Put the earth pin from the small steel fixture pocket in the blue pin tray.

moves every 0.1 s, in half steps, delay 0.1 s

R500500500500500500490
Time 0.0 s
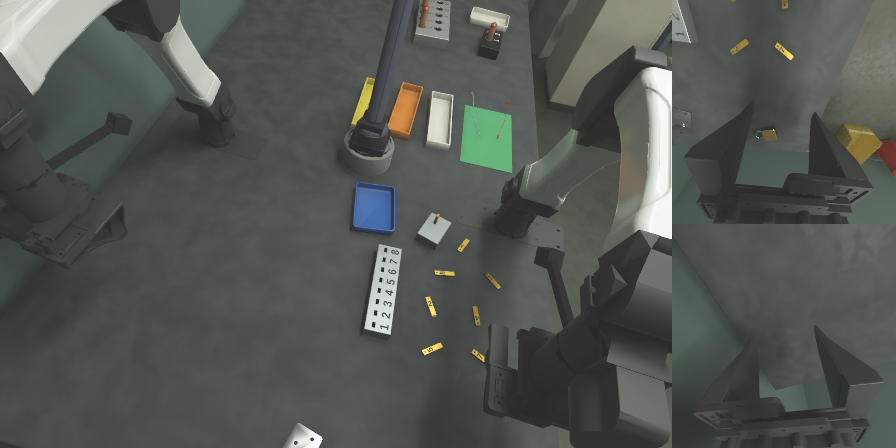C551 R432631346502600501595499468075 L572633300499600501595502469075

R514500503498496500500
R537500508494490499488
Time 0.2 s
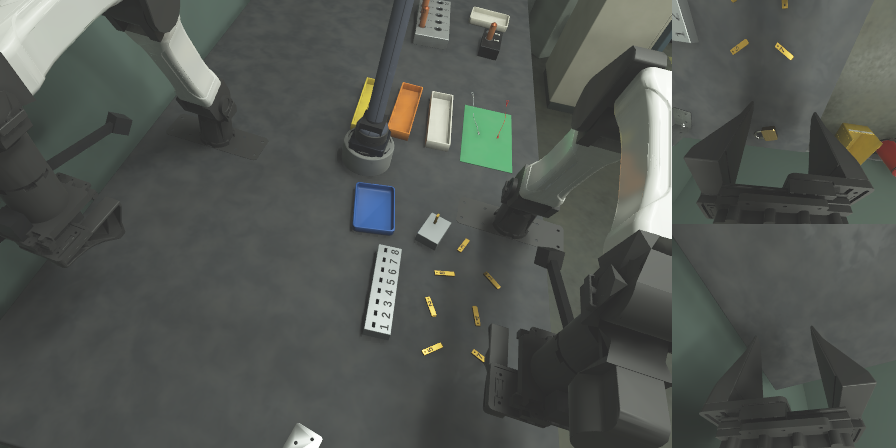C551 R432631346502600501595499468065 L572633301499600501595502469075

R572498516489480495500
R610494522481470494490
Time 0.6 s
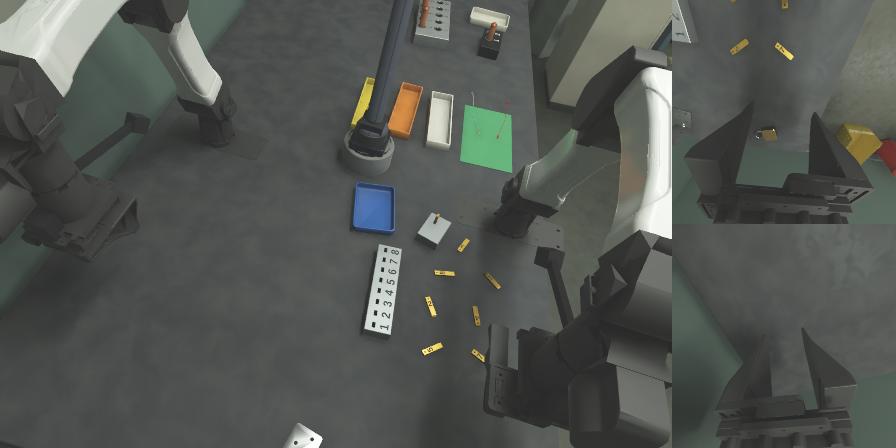C551 R441633350503600502597498476044 L572633300499600501595502469075

R662482519462456488500
R662490517462456488500
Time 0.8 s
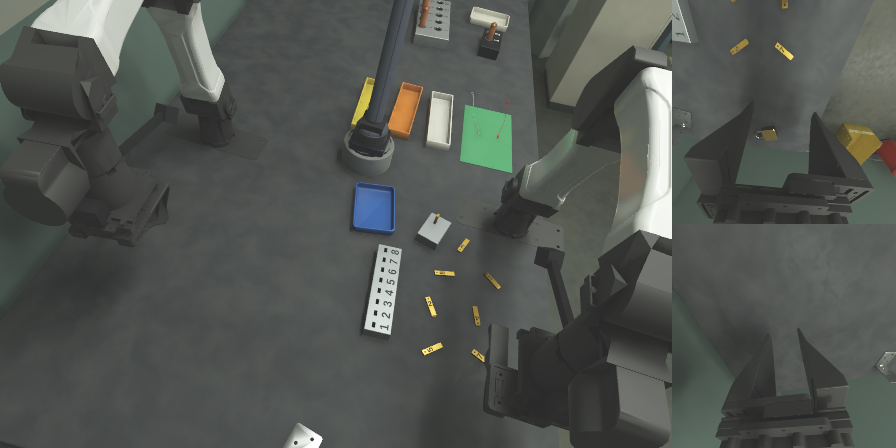C551 R452631352505600496599495488034 L572633300499600501595502469075

R664496516464458486500
R666500516464460486500
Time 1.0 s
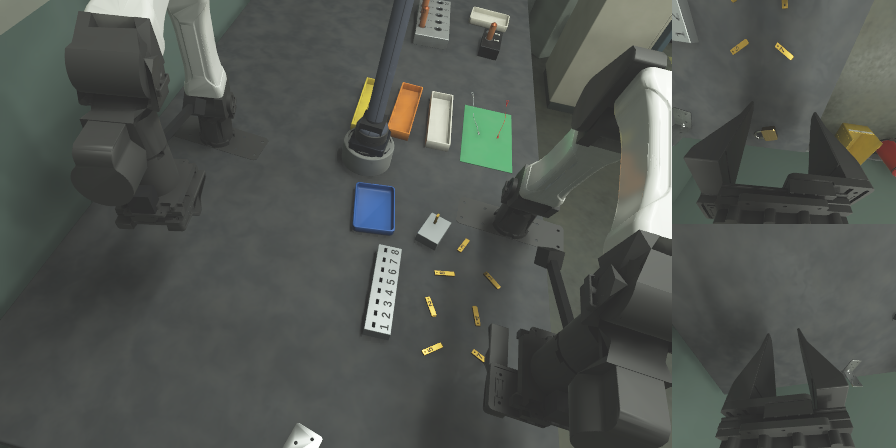C551 R466631355508599488600492504034 L572633300499600501595502469075

R669498515465460484500
R668496517465460484500
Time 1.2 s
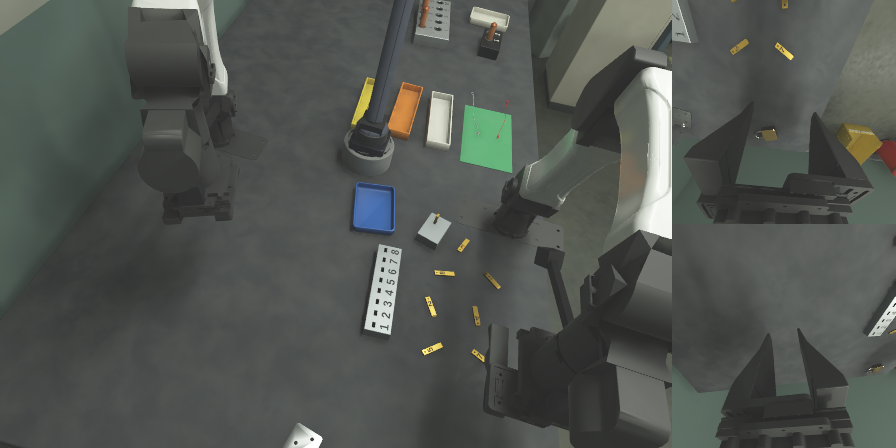C551 R475631357511598484599491513034 L572633300499600501595502469075

R668494517467462483500
R668494519467462483500
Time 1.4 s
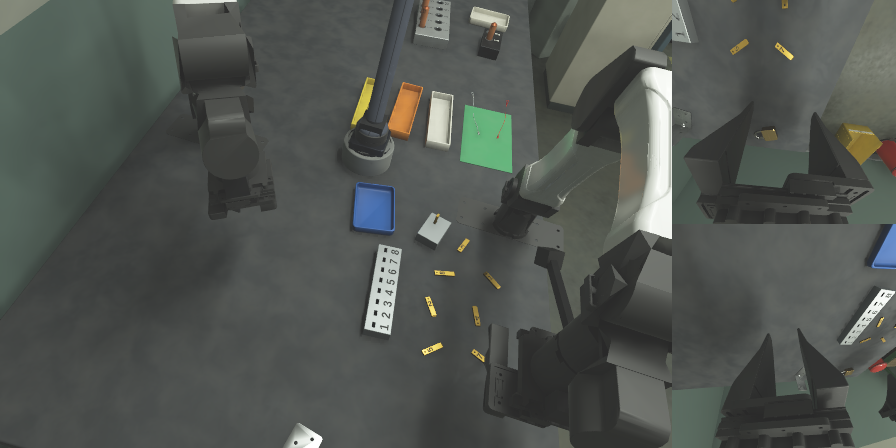C551 R490631359517596478595489528034 L572633300499600501595502469075

R668494519467462483500
R666496518467462484500
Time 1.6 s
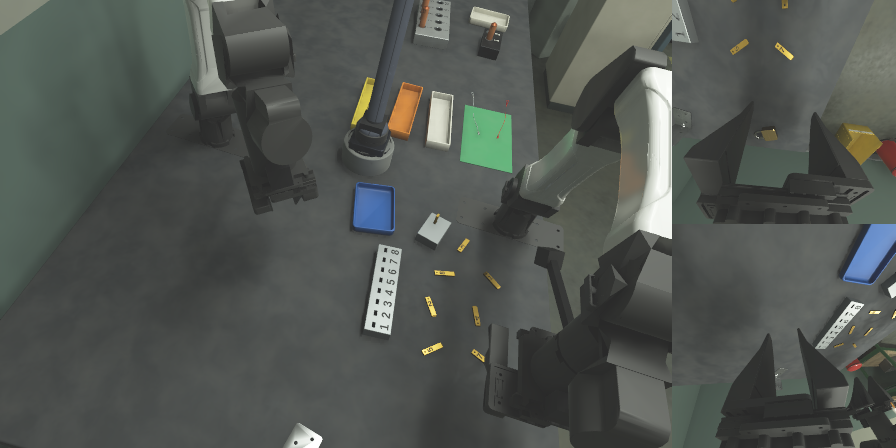C551 R502631361523594475591488540034 L572633300499600501595502469075

R666496518467462484500
R668498519467462484500
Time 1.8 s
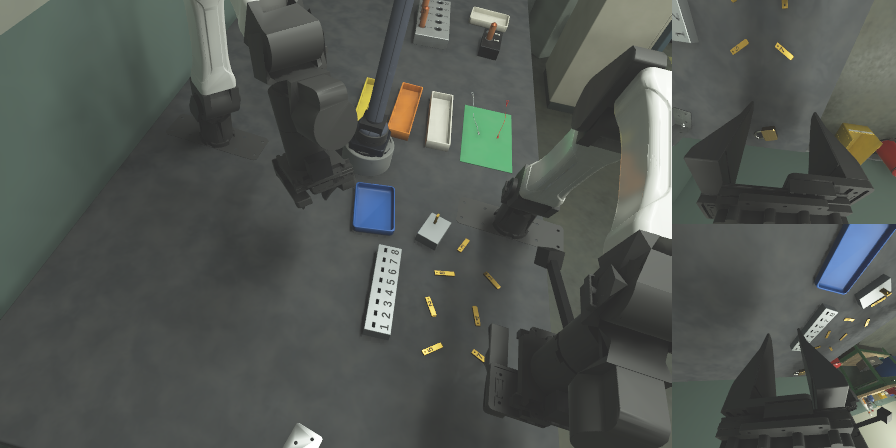C551 R514631364529591472586488550034 L572633300499600501595502469075

R668504519466462486500
R669512515468462487500
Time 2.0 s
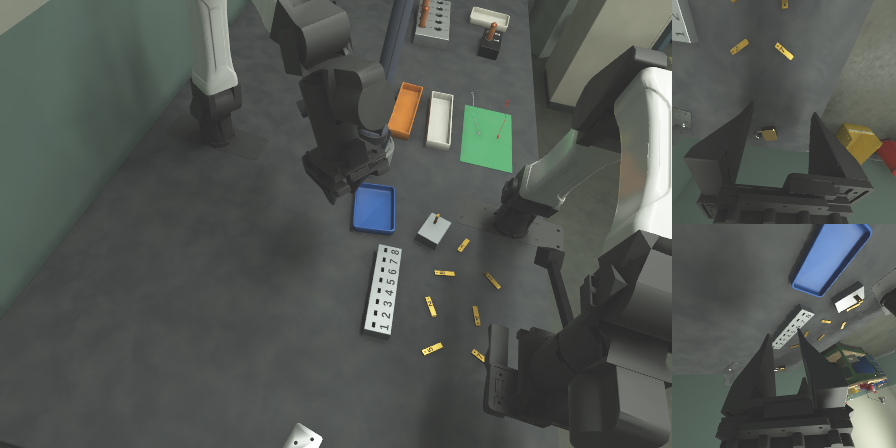C551 R525631367535588469579489560034 L572633301499600501595502469075

R670512511468464487500
R667504504467464484500
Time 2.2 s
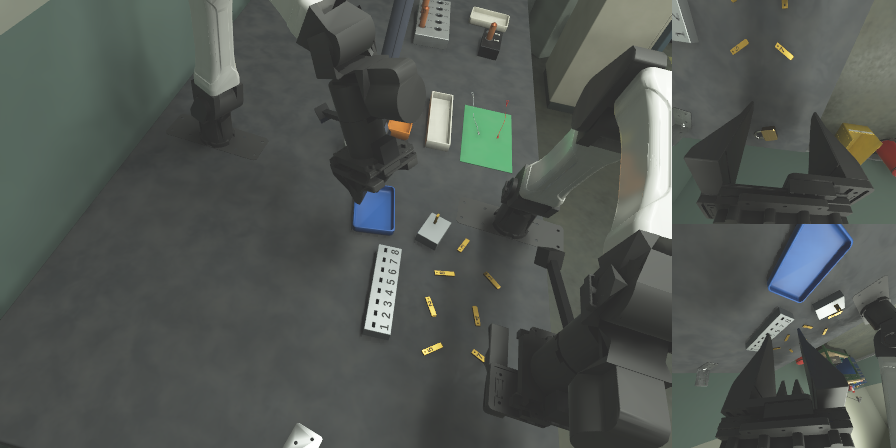C551 R535633370539587469573492568034 L572633300499600501595502469075

R658500498467466483500
R640502498469468483500
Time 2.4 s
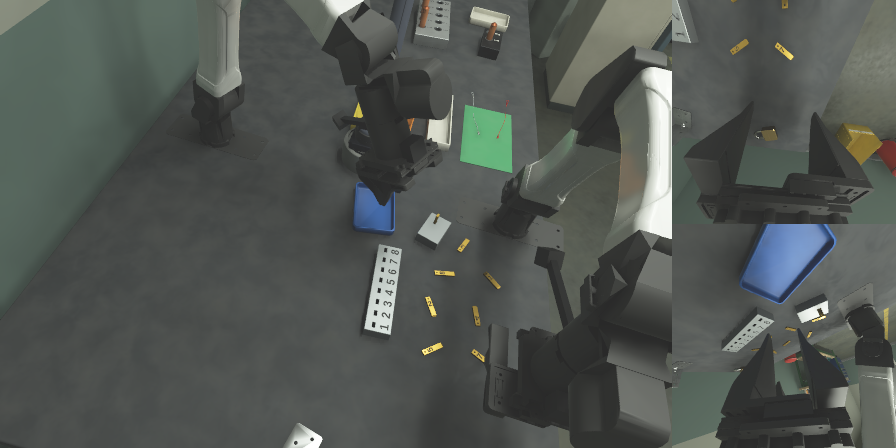C551 R546634372544584468566494575034 L572633300499600501595502469075

R614510494474474486500
R586516492478480489500
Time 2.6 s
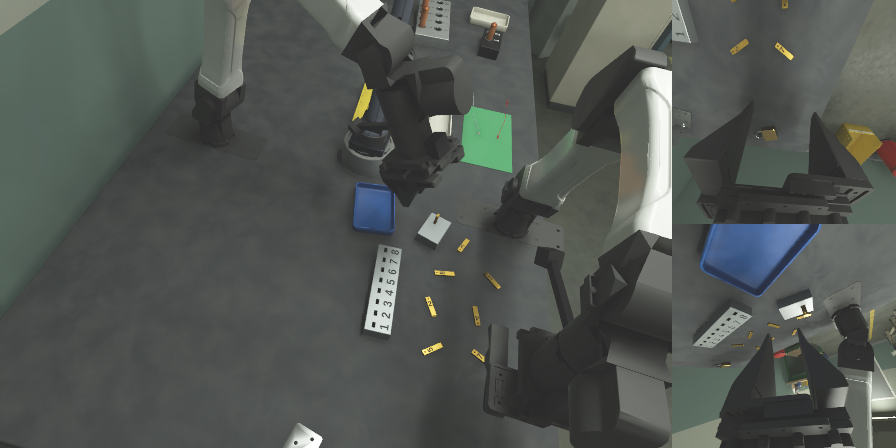C551 R554635373549581467560496580034 L572633300499600501595502469075

R562512487483486492500
R542504485
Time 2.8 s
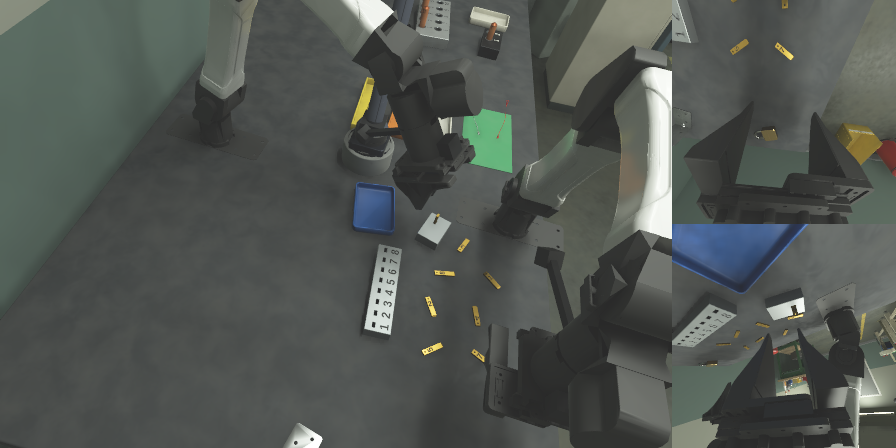C551 R558637373551580467557497582034 L572633300499600501595502469075

hold
hold
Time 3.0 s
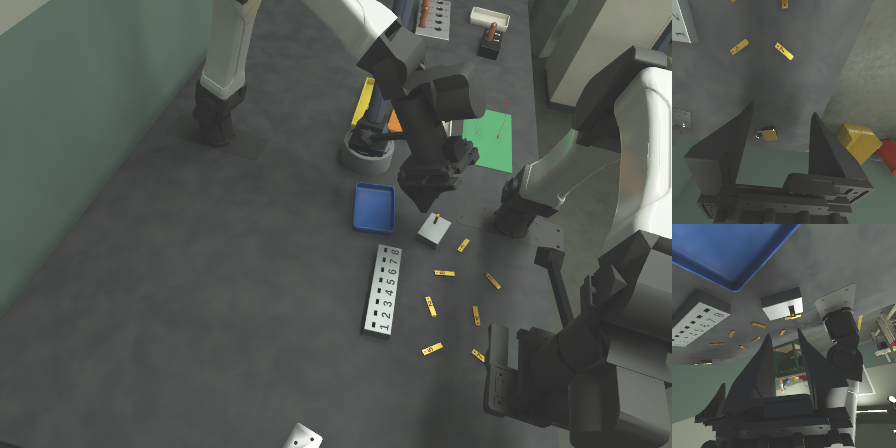C551 R559638373552579467556498583034 L572633301499600501595502469075

hold
R519496490
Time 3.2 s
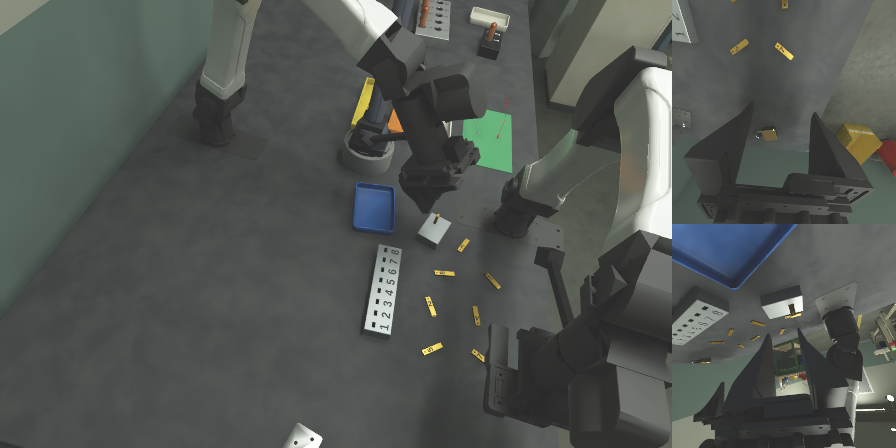C551 R559637372552578466556498583034 L572633301499600501595502469075

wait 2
R538502496487498495500
R553512499479498491500
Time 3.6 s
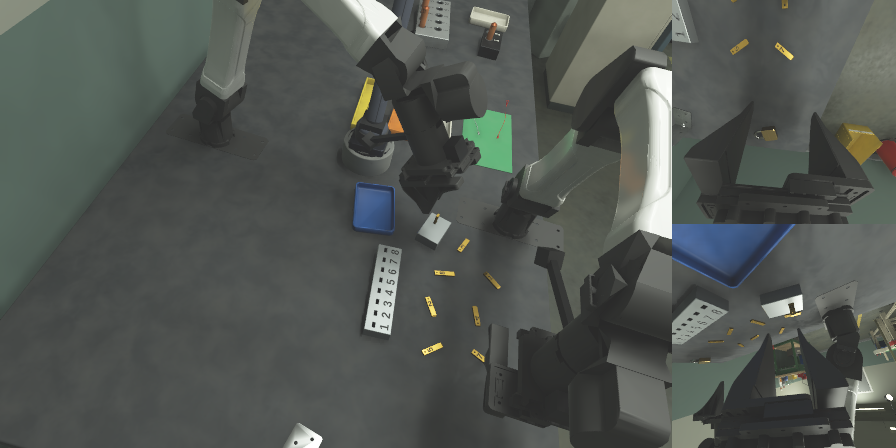C551 R560637372553578466556498583034 L572633301499600501595502469075

R556530504479498493500
R548548506480498496500
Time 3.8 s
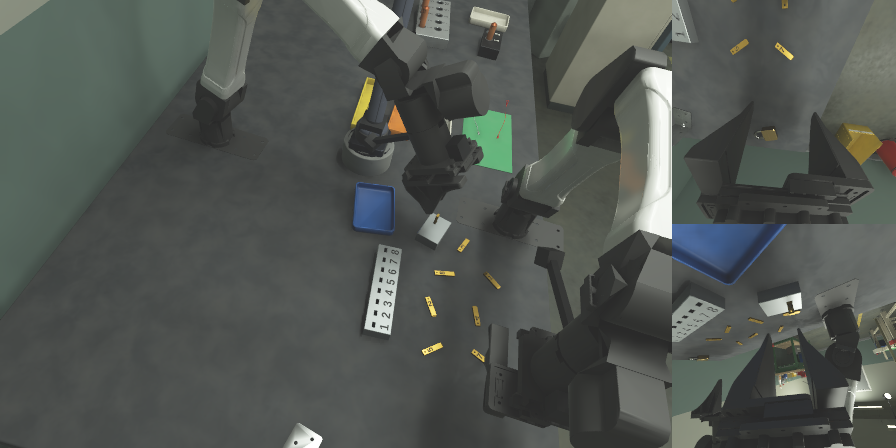C551 R563637373554575463555501583034 L572633300499600501595502469075

R526558502
R507566495
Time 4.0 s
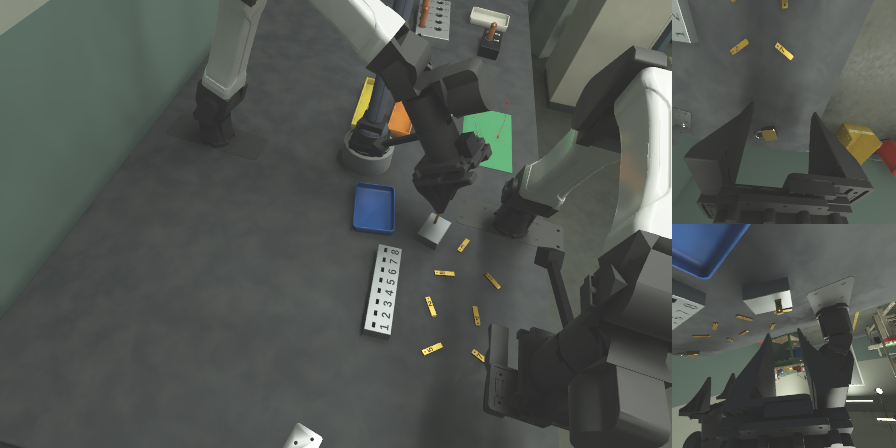C551 R567639374556573461554503584034 L572633300499600501595502469075

R497564493495502505500
R497558495
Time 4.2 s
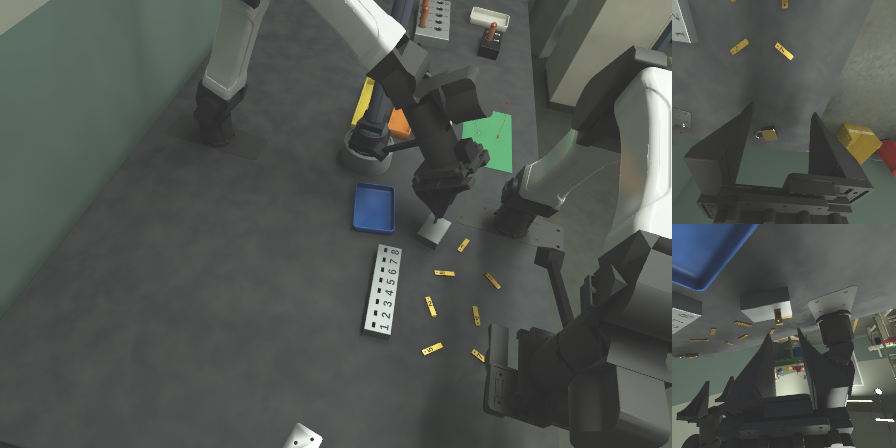C551 R566643374555573460555504584034 L572633300499600501595502469075

R499548496497500503500
R498542498
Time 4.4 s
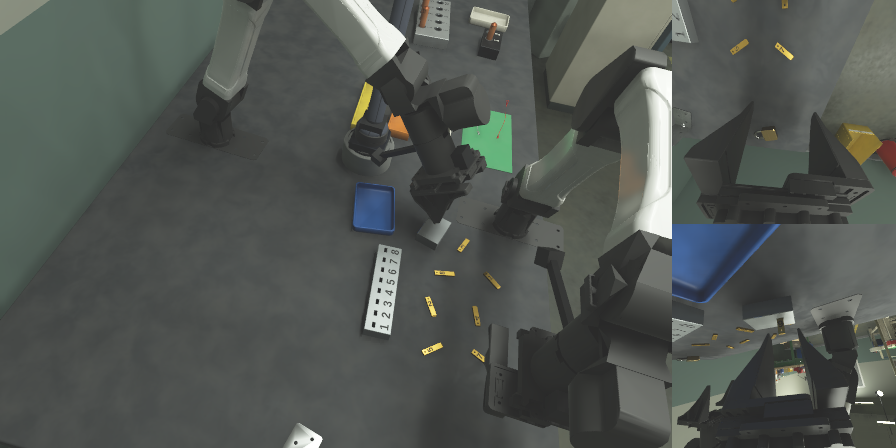C551 R566646374555573460555504583034 L572633300499600501595502469075

hold
hold
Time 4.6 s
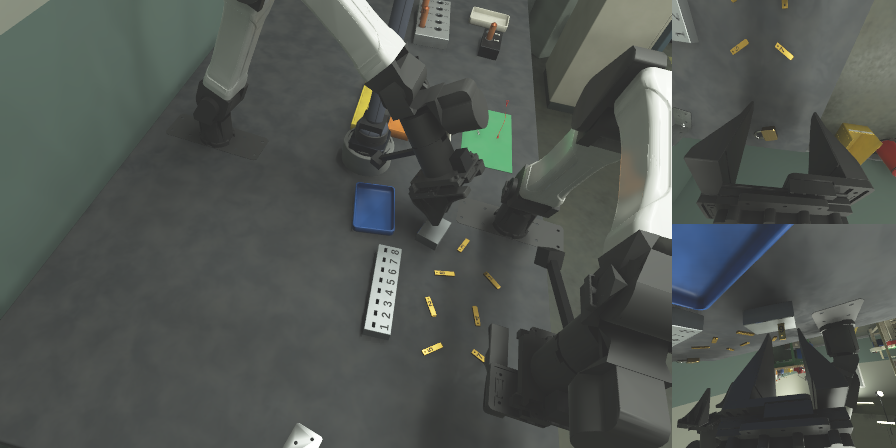C551 R566647374555573460555504583034 L572633301499600501595502469075

hold
hold
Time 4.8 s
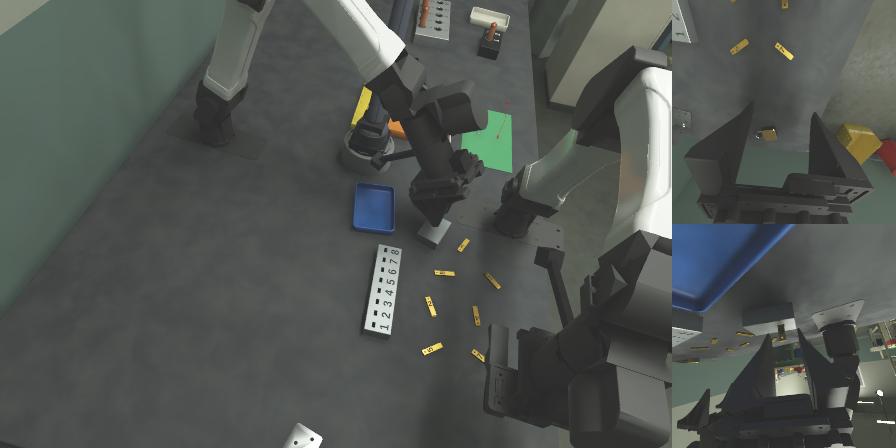C551 R567647374555573460555504583034 L572633301499600501595502469075

R496524499499500506466
hold
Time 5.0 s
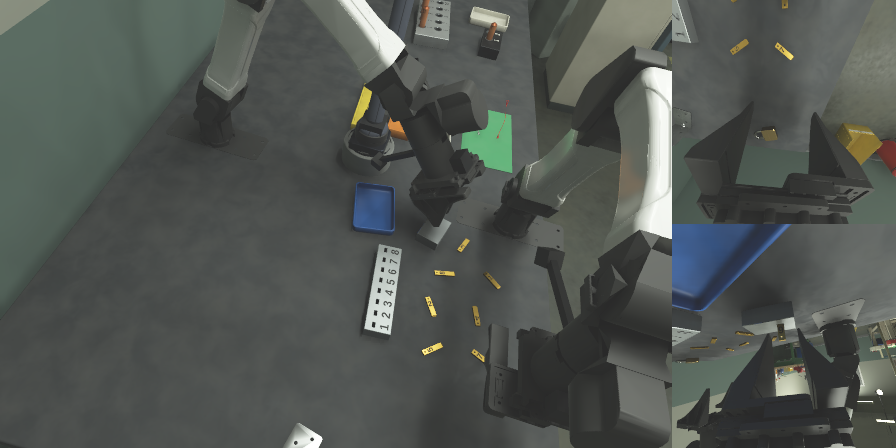C551 R567647374555573460555504583033 L572633301499600501595502469075

hold
hold
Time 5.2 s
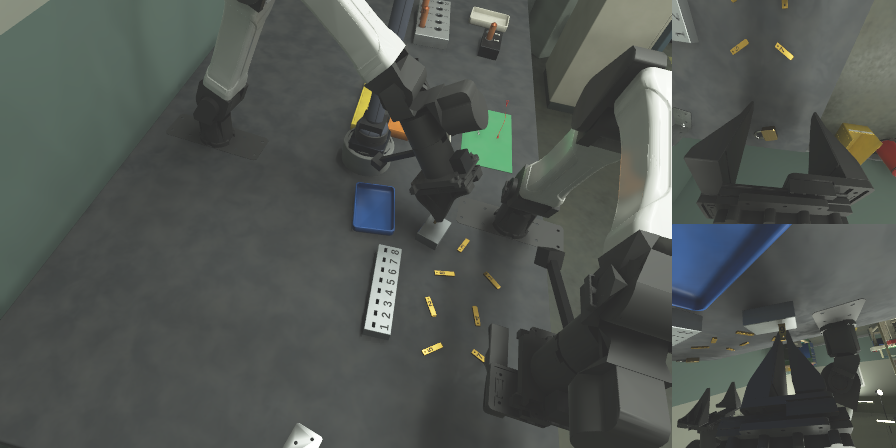C551 R567647374555573459555505583007 L572633301499600501595502469075

R496520501499500504500
R495490503500500502500
R495460503498500498500
R492442507500500498500
R490428508500500500500
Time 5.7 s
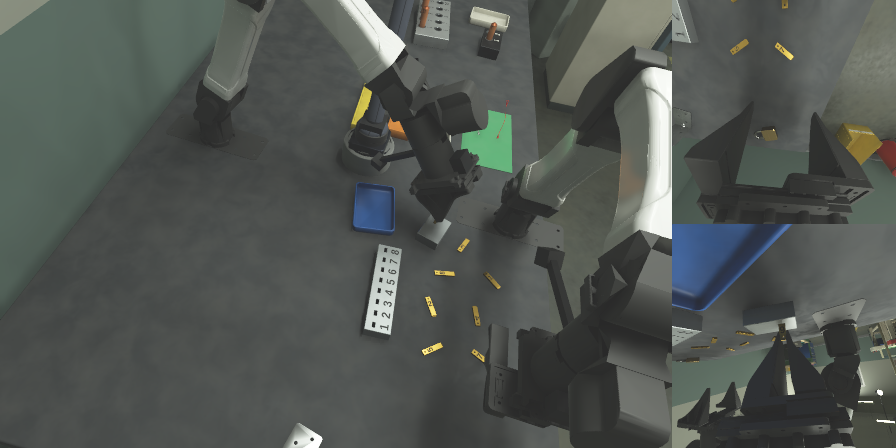C551 R566647374555573459555505583007 L572633300499600501595502469075

R495406505498500498500
R502392502499500496500
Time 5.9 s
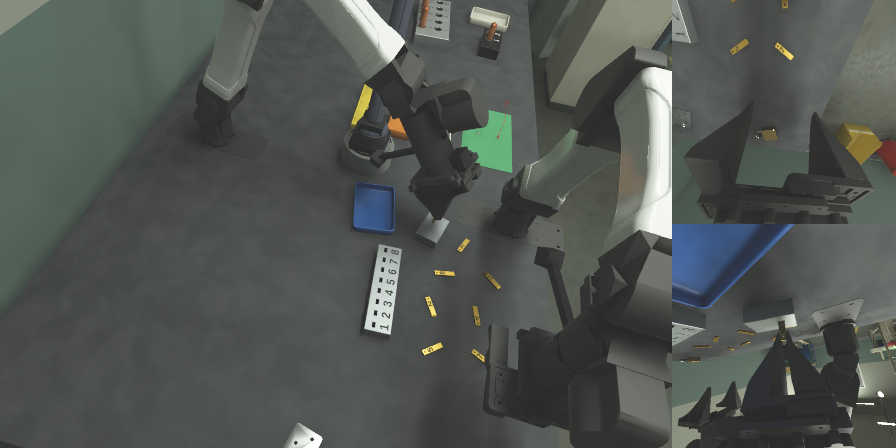C551 R565644374554574460555505583007 L572633300499600501595502469075

R491392502505500503500
R472408506513498517500
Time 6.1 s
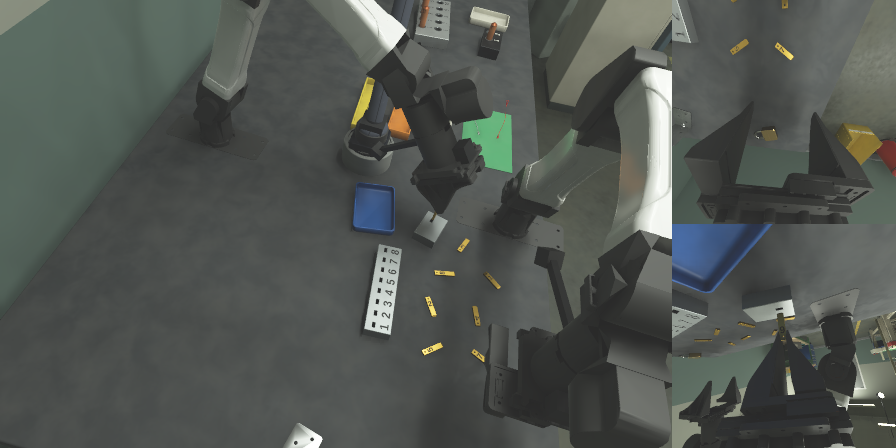C551 R566638374555573460555505583007 L572633300499600501595502469075

R444436512524498532500
R420466519531498546500
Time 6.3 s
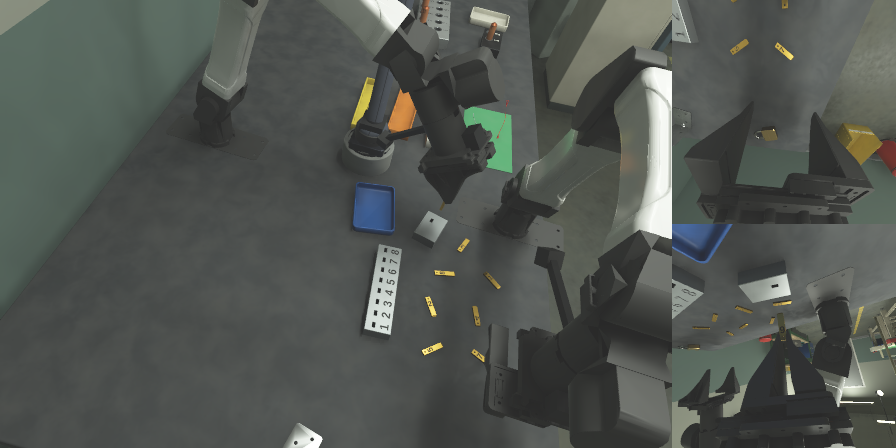C551 R566631373554575461555504584007 L572633301499600501595502469075

R401498521537498555500
R392526523540498562500
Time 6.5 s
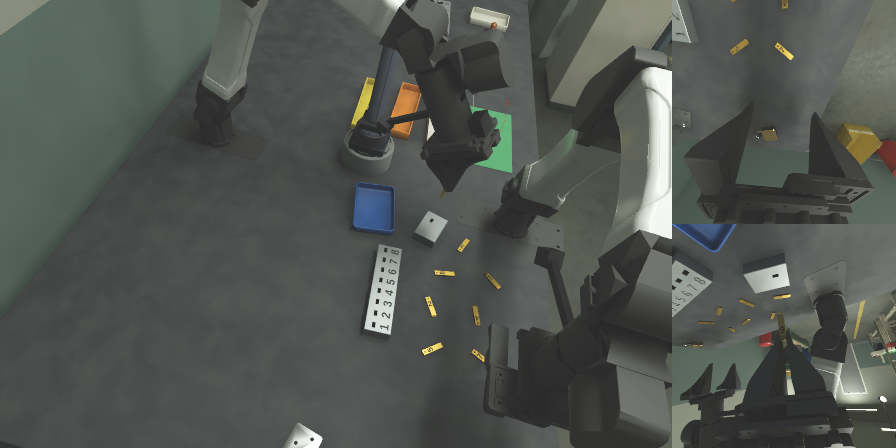C551 R564627373550579464555503584007 L572633301499600501595502469075

R392554527543496567500
R393564532544494569500
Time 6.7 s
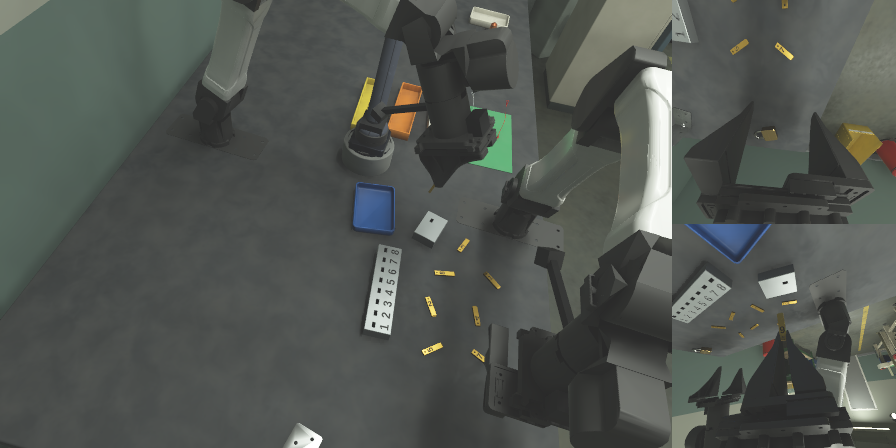C551 R557628374539588471555503584007 L572633301499600501595502469075

R401564531543494567500
R410560527542494562500
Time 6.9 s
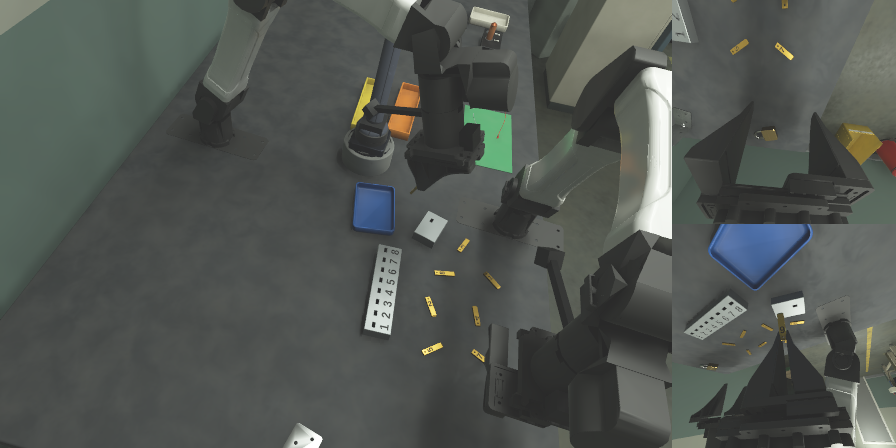C551 R551632375525595480554504584007 L572633301499600501595502469075

R423560524540496558500
R434562522541496556500
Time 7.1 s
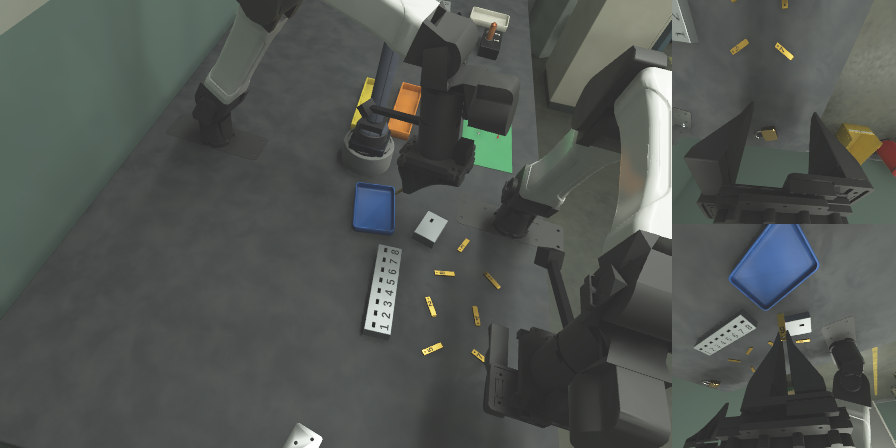C551 R547635376516598486553504585007 L572633301499600501595502469075

R447558519536496551500
R458550515531496544500
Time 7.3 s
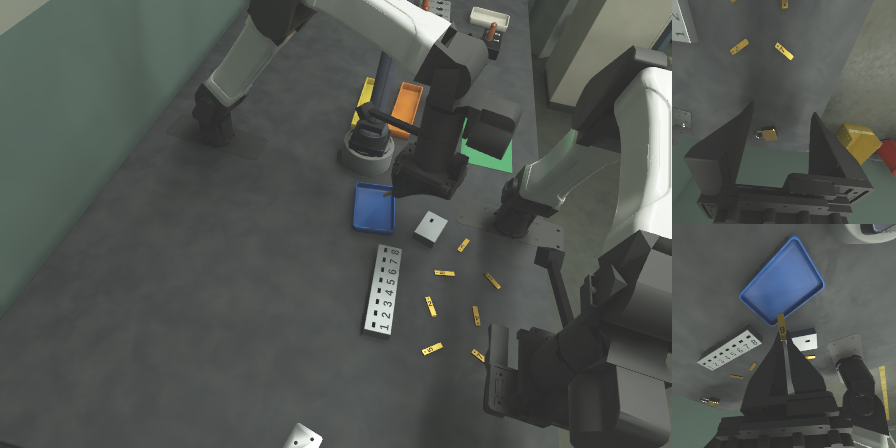C551 R543641377502600495552503585007 L572633301499600501595502469075

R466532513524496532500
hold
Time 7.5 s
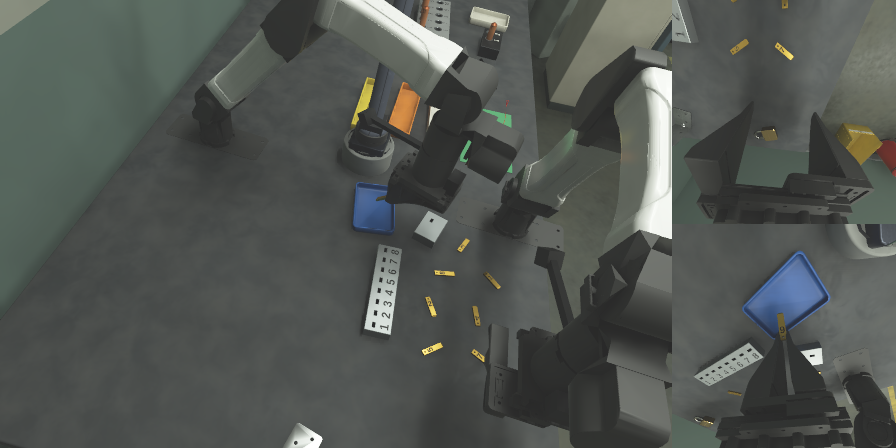C551 R542644378495600500552503586007 L572633301499600501595502469075

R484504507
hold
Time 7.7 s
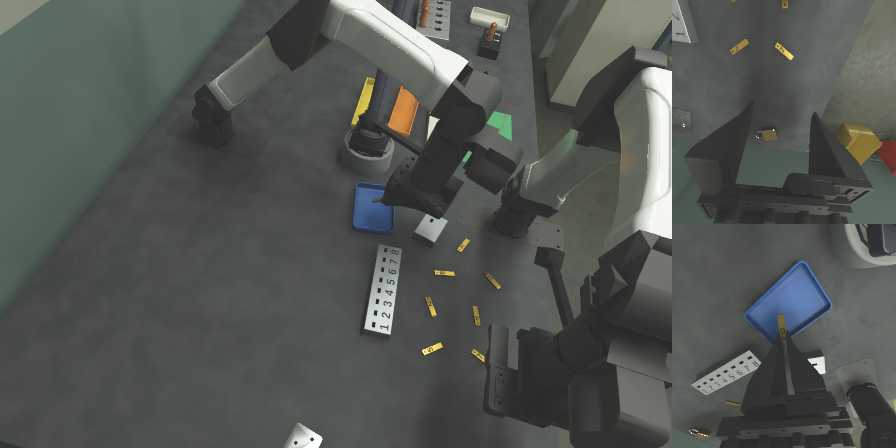C551 R540645378490599503551502586007 L572633300499600501595502469075

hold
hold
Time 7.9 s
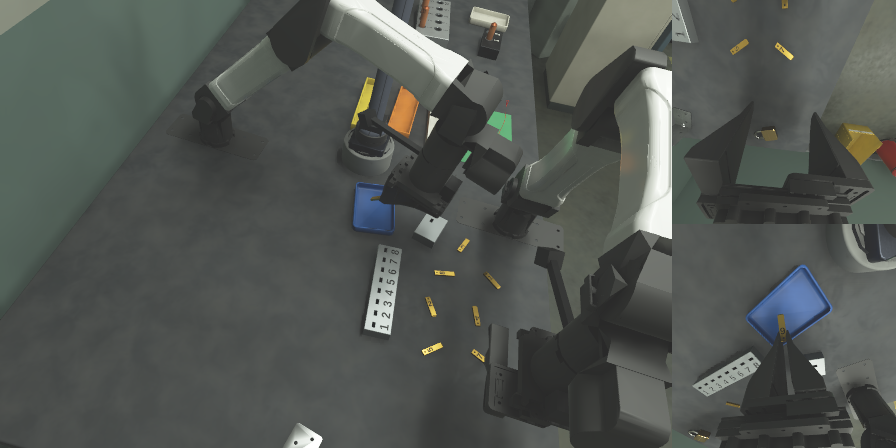C551 R539645379489599504551502586007 L572633300499600501595502469075

hold
R505526507501500506500
R510548512497500512500
R509564516499500516500
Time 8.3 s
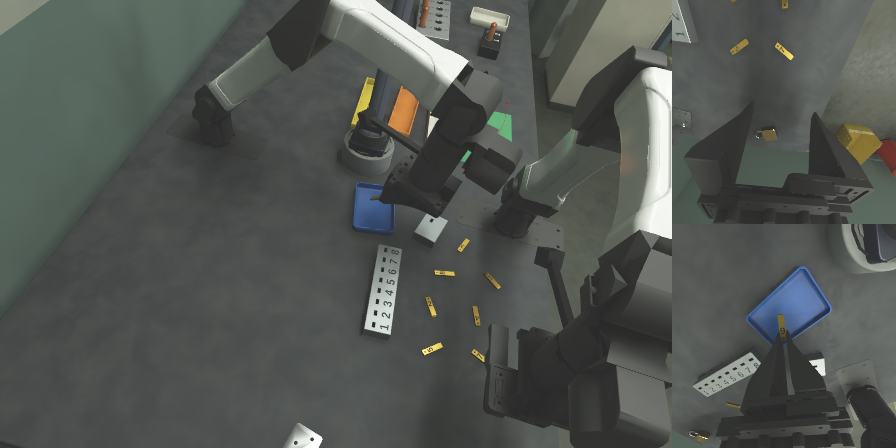C551 R539644379489599504551502586007 L572633301499600501595502469075

R503576515
R501568513499502512500
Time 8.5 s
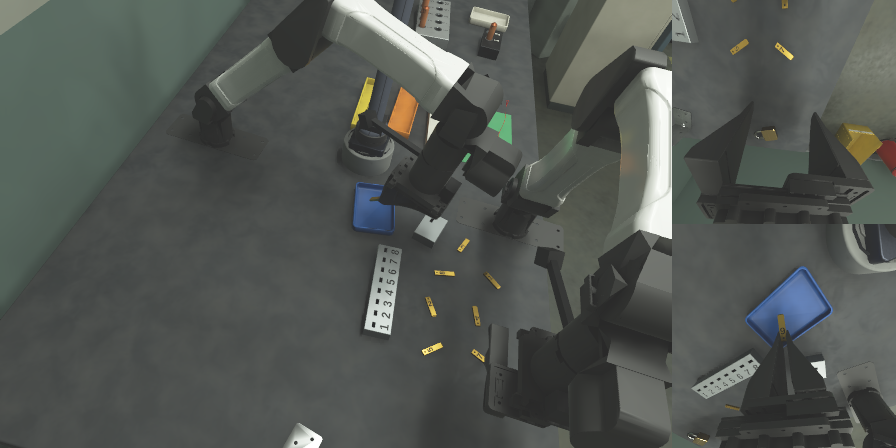C551 R540648380486599504550504586007 L572633300499600501595502469075

R496554507
hold
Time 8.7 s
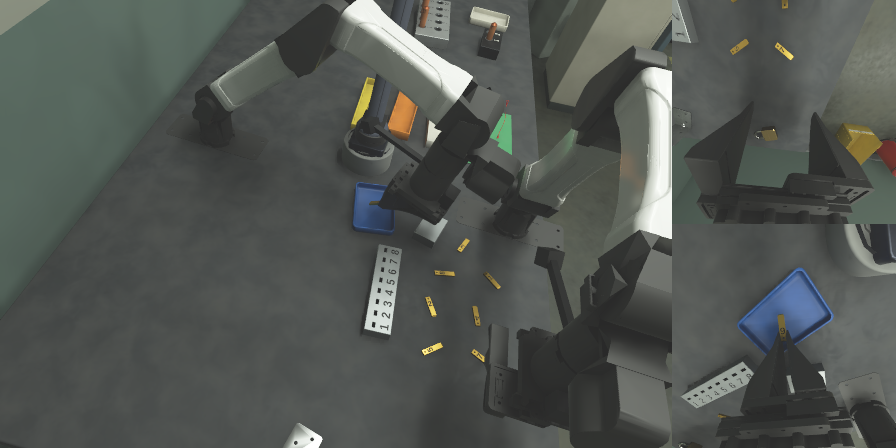C551 R540652381483598504550505587007 L572633301499600501595502469075

hold
hold
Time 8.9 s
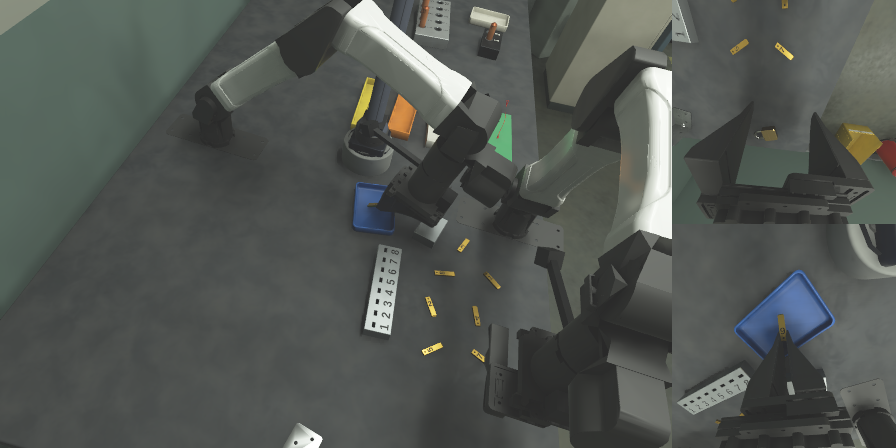C551 R540653382483598504550505586007 L572633300499600501595502469075

hold
R498520500499502506516
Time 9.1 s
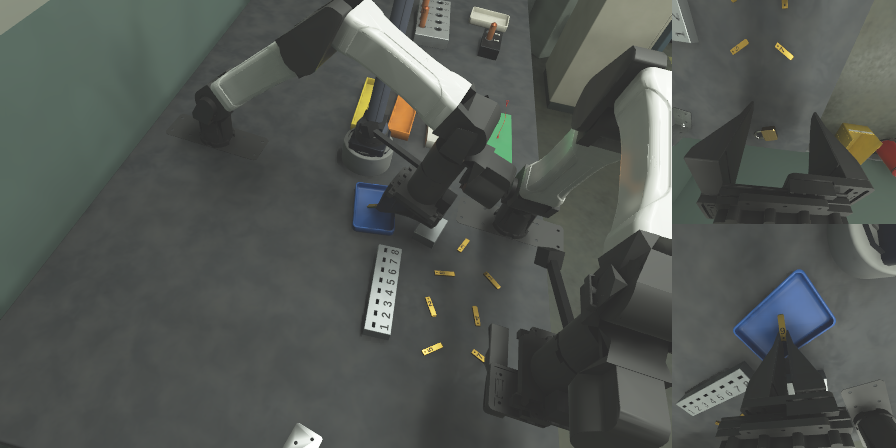C551 R540653381483598504551505586007 L572633300499600501595502469075

hold
hold
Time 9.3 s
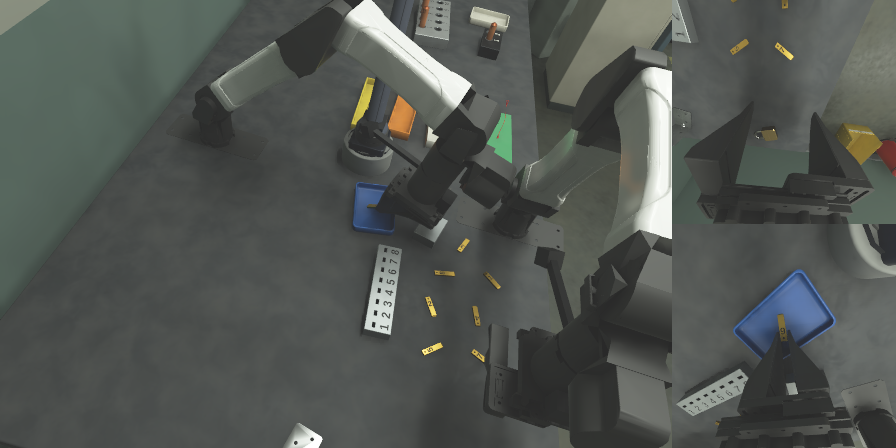C551 R540653381483598504551505586023 L572633301499600501595502469075

hold
R498516500499500504500
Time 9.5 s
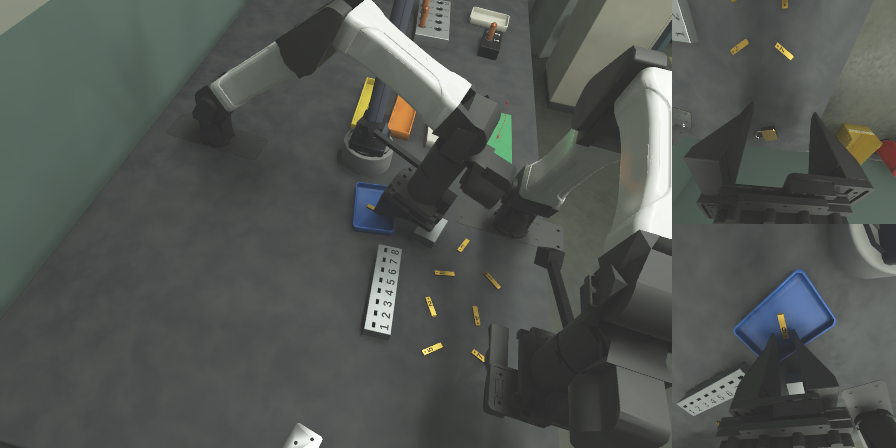C551 R540653381483598504551505586023 L572633301499600501595502469075

R500492500496500499500
R500462498492500492515
R502422498487498483500
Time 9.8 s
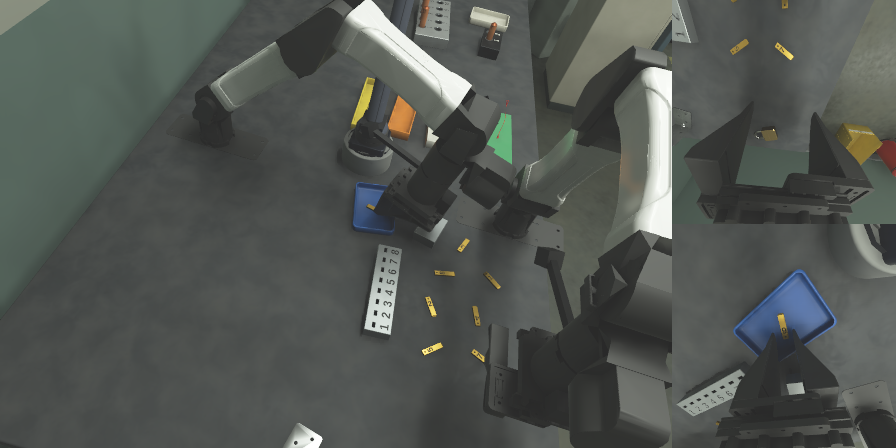C551 R540653381483598504551505586023 L572633301499600501595502469075

R502382498483498476500
R505354497480498469500
